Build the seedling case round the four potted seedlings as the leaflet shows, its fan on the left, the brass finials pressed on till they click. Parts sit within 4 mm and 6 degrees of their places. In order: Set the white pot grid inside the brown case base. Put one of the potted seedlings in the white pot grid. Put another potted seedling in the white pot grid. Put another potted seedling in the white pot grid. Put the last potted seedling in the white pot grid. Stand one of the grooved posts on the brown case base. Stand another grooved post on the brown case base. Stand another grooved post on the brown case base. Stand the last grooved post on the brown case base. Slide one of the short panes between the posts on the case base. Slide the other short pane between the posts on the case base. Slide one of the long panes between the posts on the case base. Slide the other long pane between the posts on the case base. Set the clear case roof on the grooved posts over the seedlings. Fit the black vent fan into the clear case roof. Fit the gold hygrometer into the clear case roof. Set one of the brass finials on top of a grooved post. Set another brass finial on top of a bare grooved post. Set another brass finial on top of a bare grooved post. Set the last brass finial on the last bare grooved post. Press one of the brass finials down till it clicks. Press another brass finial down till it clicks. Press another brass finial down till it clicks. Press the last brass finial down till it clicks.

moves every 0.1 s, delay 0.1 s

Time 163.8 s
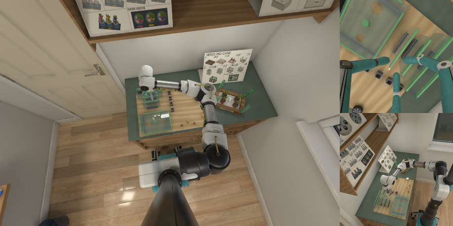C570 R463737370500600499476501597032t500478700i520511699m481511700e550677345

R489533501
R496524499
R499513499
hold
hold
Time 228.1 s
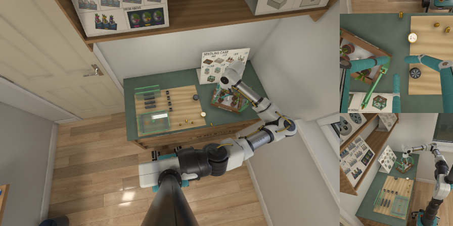C569 R588725366501600496406502535036t500475699i521512699m479512699e633663291

R457502506500503500500t500501500i498499500m502499499
R444504509501506500500t500510498i489493497m512493497
R434505510501510499500t500496502i506503503m493504503
R430505511501513499500
R428505511501516500500e466518543
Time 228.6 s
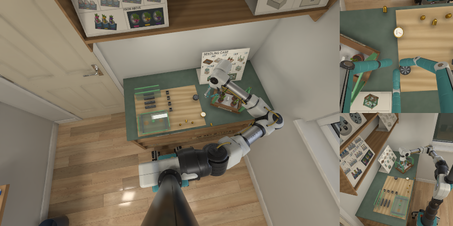C569 R570727370501600496409503541022t500482699i515508698m486508698e627670300

R428505511501517500500e465511542
R429505511501517500500e464504541
R429505511501517500500e462502540
R428505511501517500500e460498539
R428506511501517500500e457497538
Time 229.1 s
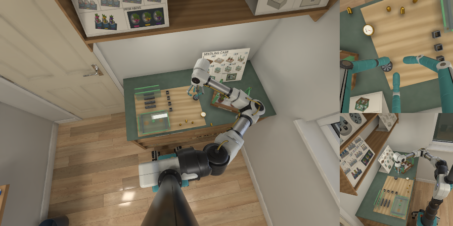C569 R542730374501600497421503561032t500478700i519511700m481511699e612675318

R428505511501517500500e454500536
R429506511501517500500e450506533
R429505511502517500500e449502531
R429505511502517500500e449495529
R429505511502517500500e446495527
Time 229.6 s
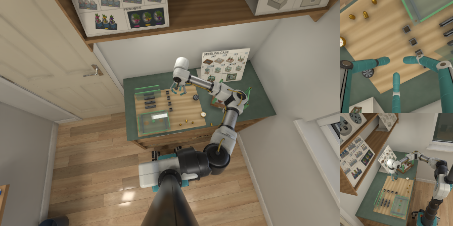C570 R514732379501600497438503578032t500478700i519511700m481511699e592676333

R429505511501517500500e444499523
R428506511501517500500e439503520
R428506511501517501500e437504517
R428506511502517501500e436504513
R429506511502517500500e435502509
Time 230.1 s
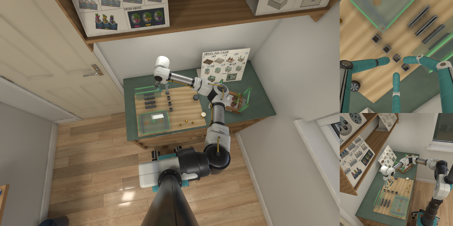C570 R485735384501600498458502591032t500478700i520511700m481511699e568675343

R431505510502516500500
R436505510501515500500
R446504508501511501500
R457505507501508501500
R466512509501505501500
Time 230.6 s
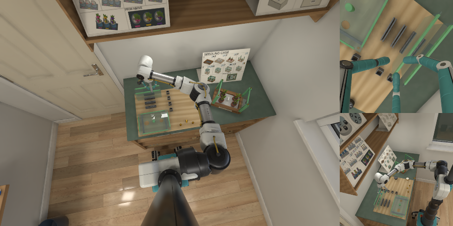C570 R461738389500600499477501597032t500478700i520511700m481511699e542675345

R472521512501504500500
R480528513
R488529513
R495520509
R498511504
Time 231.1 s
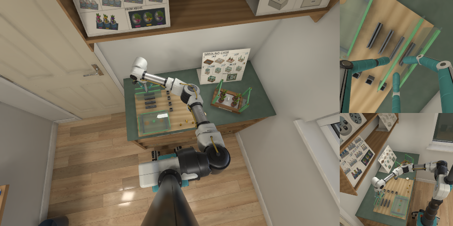C570 R452748394501600499482501598032t500478700i520511700m481511699e528678343

hold
hold
hold
hold
R500507498
R500515497501501500500
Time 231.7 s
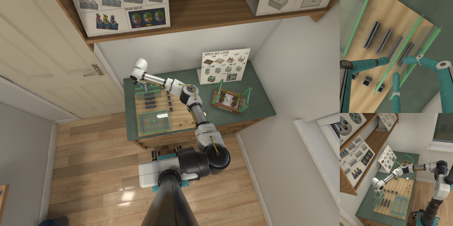C570 R452749395500600500481500598032t500478700i520511700m481511699e528678343

R500520497
R500519498
R499513499
hold
hold
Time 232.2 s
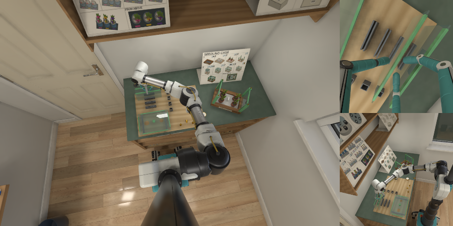C570 R452756395500600500482500598032t500478700i520511700m481511699e528682342

hold
hold
Rt500508501i491495500m509495500
Rt500517495i485491495m515491495
Rt500517495i485491495m515491495
Rt500517494i485492494m515492494
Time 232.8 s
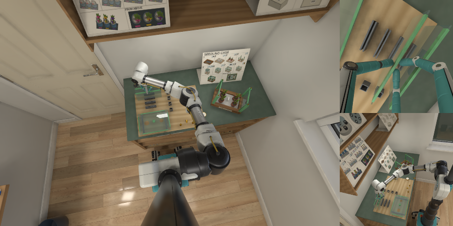C570 R452756395500600500482500598008t500489698i509505697m491505697e527682341

Rt500517493i486491493m514491493
Ri488490494m512490494
Ri490489494m510489494
Rt500514494m509488494
Ri491488494
Ri491489495m508489495
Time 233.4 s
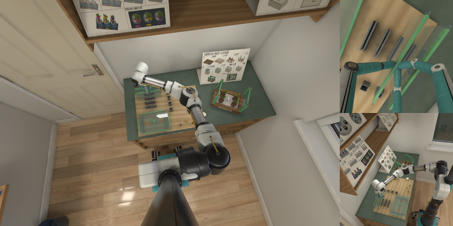C570 R452757394500600500482500598003t500492696i505506696m495506696e527682341

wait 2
R500490498e501492503
R500481498
R500470496
R502462493
R511455489
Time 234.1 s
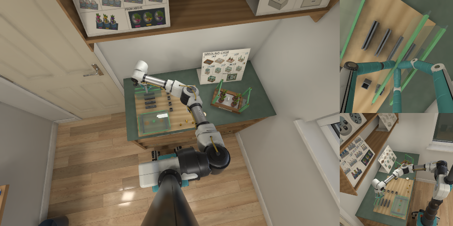C570 R452752394500600500482500598003t500492696i505505696m495505696e529679342

R523452486500501500500
R541456490
R555464495500503500500e557490505
R565471501500504500500
R569476503500505500500
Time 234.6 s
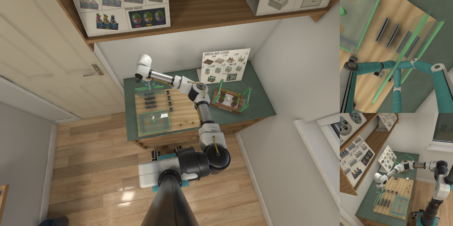C570 R466734391500600501484499599003t500492696i505505696m495505696e548674346

R570477504499506500500
R571478504499506500500
R570479504500506500500
R571480504500506500500e559484488
R570480504500507500500e560477485
